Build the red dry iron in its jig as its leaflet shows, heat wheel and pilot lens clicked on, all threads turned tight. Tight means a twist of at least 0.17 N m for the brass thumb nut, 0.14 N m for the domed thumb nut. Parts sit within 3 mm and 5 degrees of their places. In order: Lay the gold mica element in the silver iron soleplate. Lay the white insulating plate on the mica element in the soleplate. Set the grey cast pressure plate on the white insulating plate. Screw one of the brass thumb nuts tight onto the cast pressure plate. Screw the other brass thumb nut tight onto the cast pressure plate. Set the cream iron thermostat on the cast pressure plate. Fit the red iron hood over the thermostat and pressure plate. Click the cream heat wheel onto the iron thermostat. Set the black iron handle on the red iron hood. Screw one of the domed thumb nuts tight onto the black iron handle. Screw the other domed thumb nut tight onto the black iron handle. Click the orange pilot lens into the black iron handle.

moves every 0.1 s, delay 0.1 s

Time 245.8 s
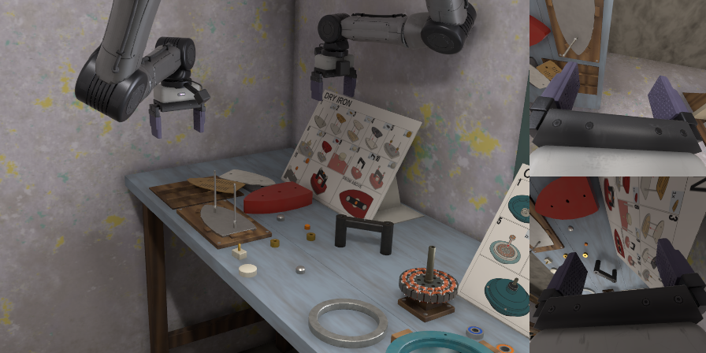C520 R547602686500600500587500550094e603546627 L450608619500600500413500450094e432563539

hold
R493503497501499503500 L499494499500499500500
R481508491503498507500 L498485498500497500500
R460515480506498515500 L492487492500485500500
R439520469511498524500 L485499484500470500500
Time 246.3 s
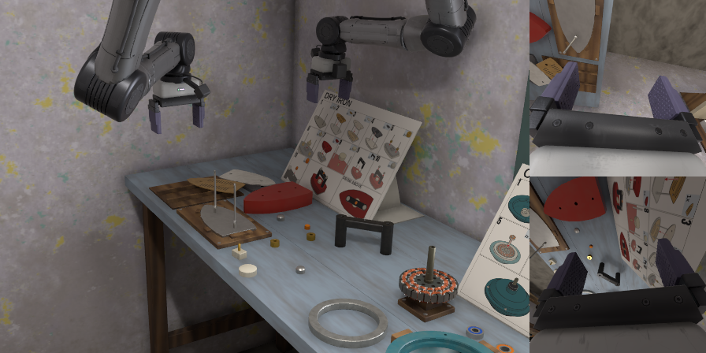C520 R542604684493600503586504551094e603547626 L450604618500600500415500447094e431563539

R431516462515499531500 L480511476500459500500
R436505461518502535500 L478515474500455500500
R453491467521505535500 L478517476500455500500
R470479472522507534500 L478517476500455500500
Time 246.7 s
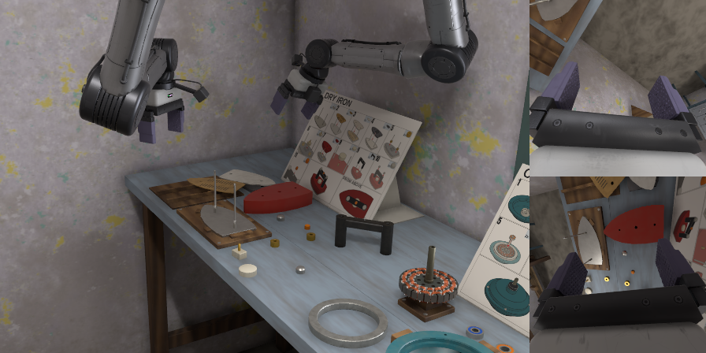C520 R513607668447580529577531555094e601561604 L440609608500600500467500406094e437568526

R489467476524509532500 L478517475500455501500
R506458479526511530500 L478517476500456501500e517507478
R522449478529512528500 L479516477500458501500e517505482
R533442476531512526500 L480515478500460500500e518505485
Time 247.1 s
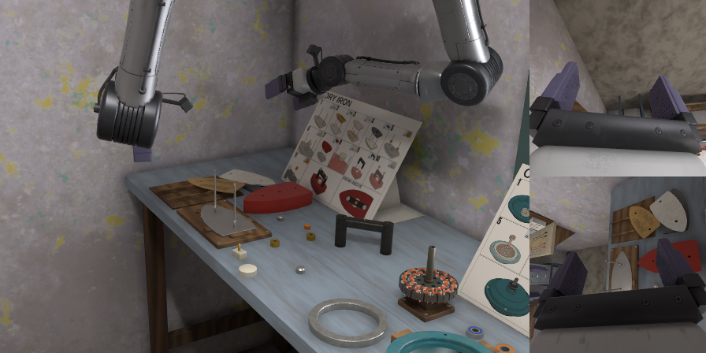C520 R512594659429543556570542558094e605565584 L432615599500600500523500403094e443571519

R542436472532511523500 L484513481500466500500e517504489
R547432467533510520500 L487511486500472501500e513503493
R549430461533509518500 L491509491500481501500e509502496
R548431456532507516500 L495508495500490500500
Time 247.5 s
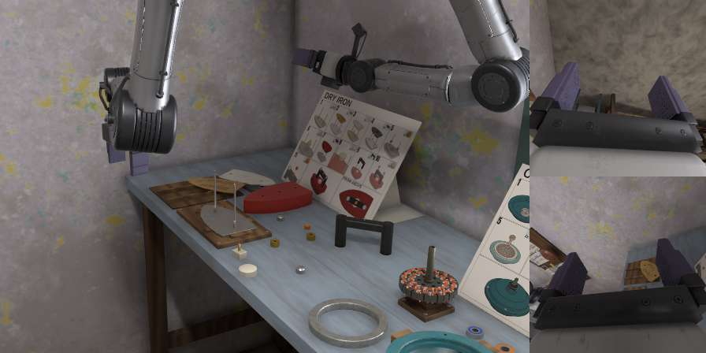C520 R532563644434484574567533566094e614559548 L425621591500600500566500425094e450573514

R545433451531506514500 L498506498500497500500
R543435448531505513500
R534446453526503511500
R523462465518502507500
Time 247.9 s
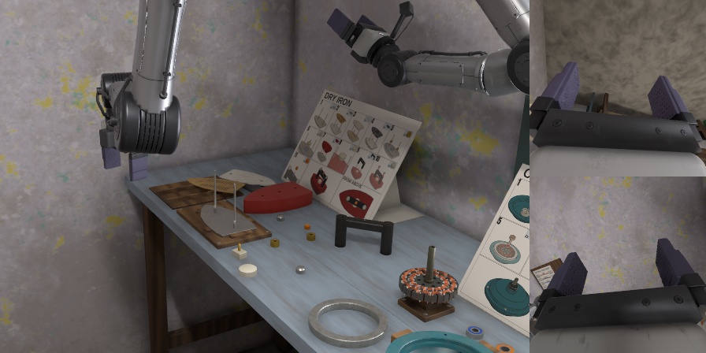C520 R547540626444448565567518572094e620549534 L424623591500600500568500427094e451573513

R512479480511501504500
R505491491
hold
hold
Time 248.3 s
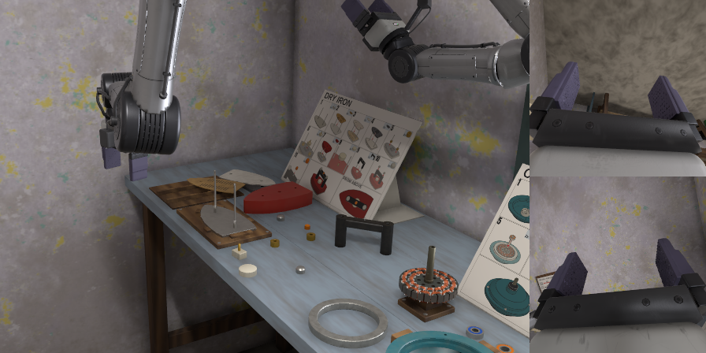C520 R552532618448438558567512573094e623543527 L424622591500600500568500427094e451573513

hold
B500500498
B502500492
B503500483
R500500501 B505500473
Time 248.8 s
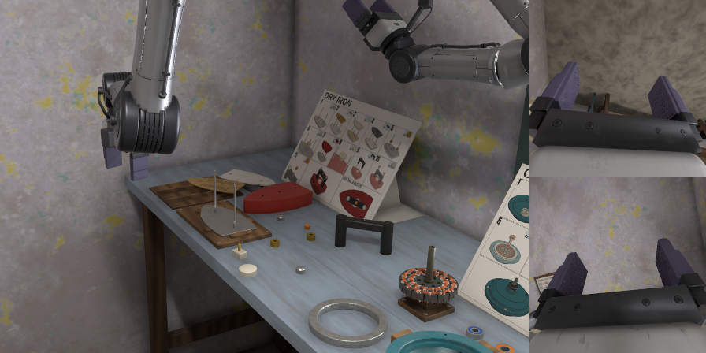C520 R553532618449438559568512572094e623543526 L425623592500600500567500426094e451573514

B507500465
L500500500 B509500457
B510501450
B512502442
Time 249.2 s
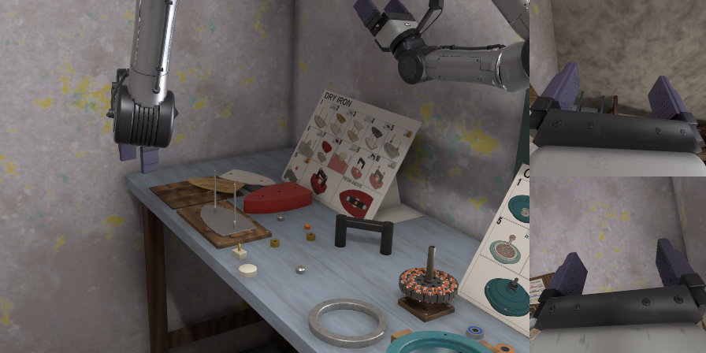C520 R561532617455438564576512564094e621543519 L431622605500600500558500419094e448573524

B513502436
B515502430
B516503426
B517505421
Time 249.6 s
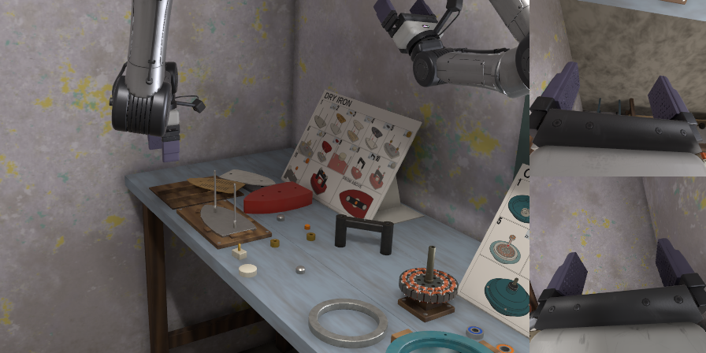C520 R574532612470438572588511546094e611543502 L445623629500600500539500408094e444573548

B517507419
B517507416
B517508415
B517510414
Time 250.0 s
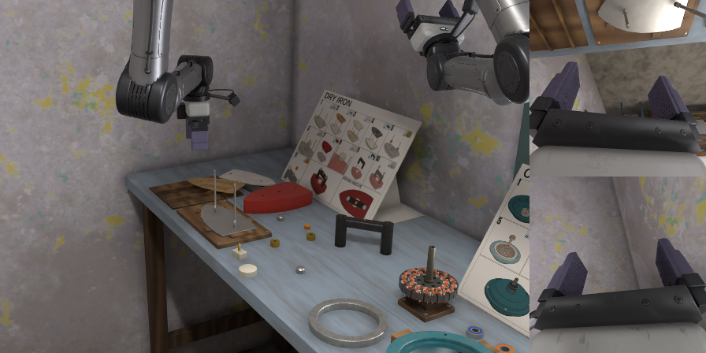C520 R584532605486438577596512527094e599543491 L461622648499600500519500402094e443573566

B516511415
B515511416
B514512419
B513512423
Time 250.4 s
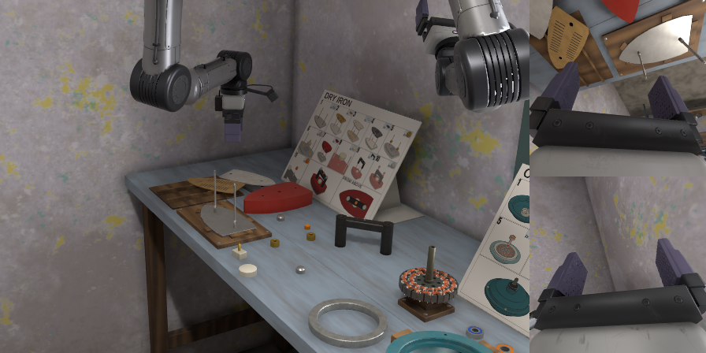C520 R593532593505438578599511502094e579543479 L484622665500600500494500400094e446573590

B511512427
B509511432
B508510437
B506510443
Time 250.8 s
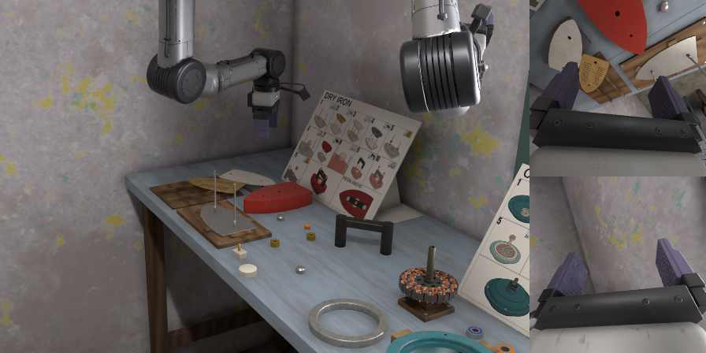C520 R595532580522438575598512481094e558543472 L504623674500600500474500404094e452573609

B505509451
B504507459
B503506467
B502504475
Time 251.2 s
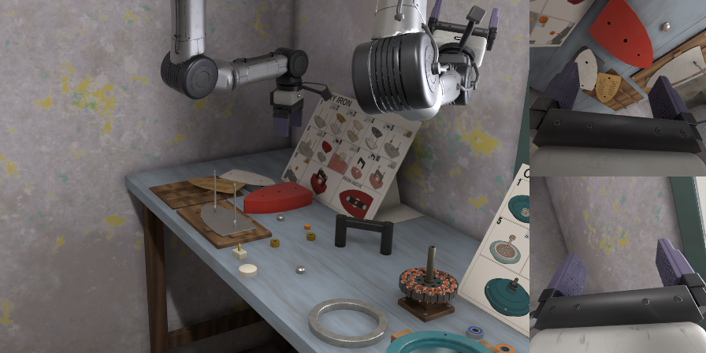C520 R595532572532438572594511468094e543543469 L518622677500600501461500408094e458573620

B501503484
hold
hold
hold
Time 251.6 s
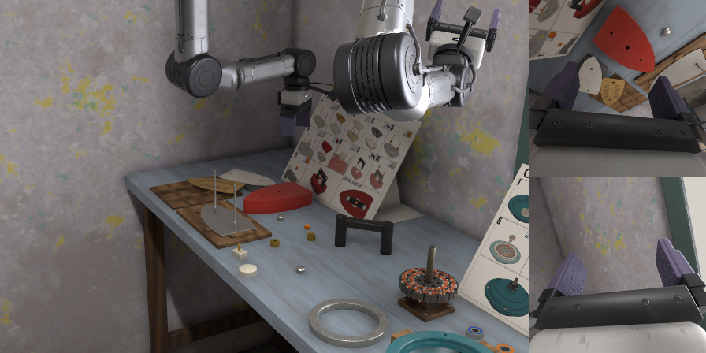C520 R595532569535438570593512465094e537543469 L522622677500600500457500410094e460573624

hold
hold
hold
hold
R500505500e500505500 L500505500e500505500
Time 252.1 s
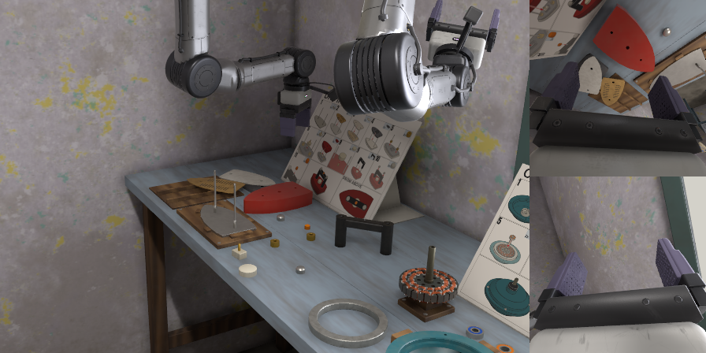C520 R595532569535438570593512465094e537543469 L522622677500600500457500410094e460573624

R500513500e500513500 L500513500e500513500
R500520500e500520500 L500520500e500520500
R500522500e500522500 L500522500e500522500
R500521500e500522500 L500521500e500522500
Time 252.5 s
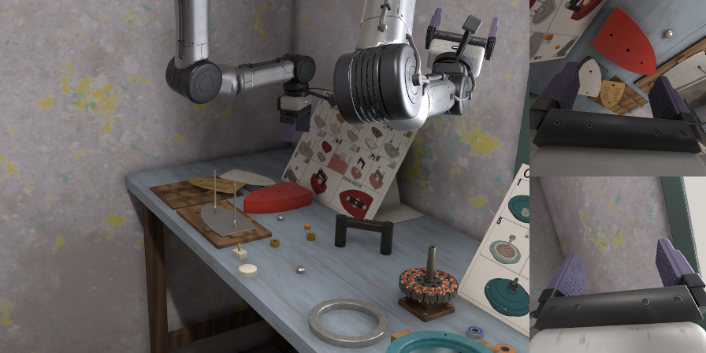C520 R595537569535438570593512465094e537548469 L522627677500600500457500410094e460577624

R500515500e500517500 L500515500e500517500
R500507500 L500507500
hold
hold
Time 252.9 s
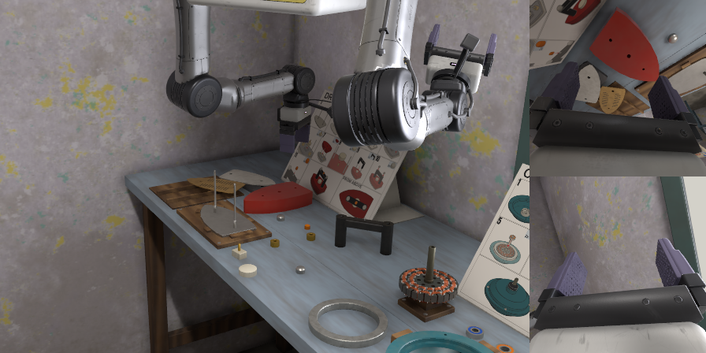C520 R595543569535438570593512465094e537554469 L522634677500600500457500410094e460584624

hold
hold
L498492500
L493485502
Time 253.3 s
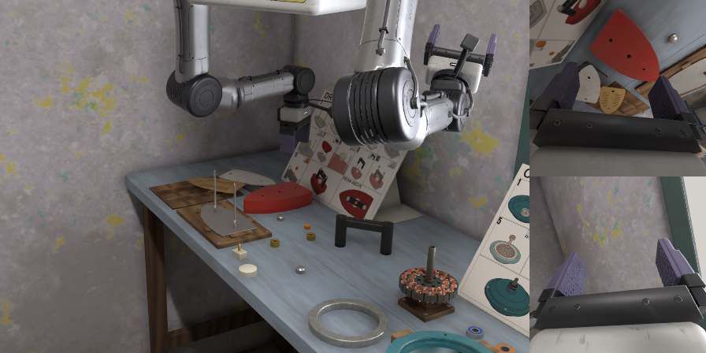C520 R595544569535438570593512465094e537554469 L522634677500600500457500410094e460584624

L477493509
R499500500 L460508516
L450518520
L450521520e468494505
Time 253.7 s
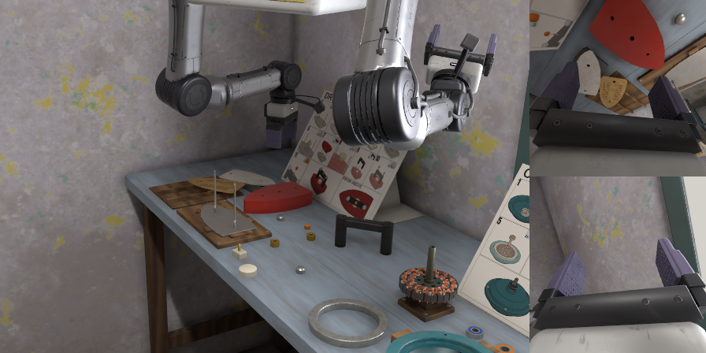C520 R595544569535438570593512465094e537554469 L507634683500600500457500410094e450583624

L451522519e469493506
L450523519
L451522520
L451522520
